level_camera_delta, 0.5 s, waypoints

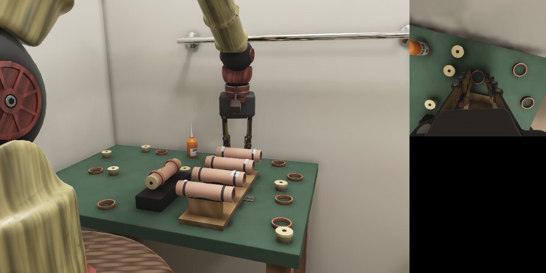R 84 306 929, 1 100 9, 100 0 -10, 36. Camera 336, -1 26 97, 100 2 0

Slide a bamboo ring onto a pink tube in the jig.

R519459477510526497491
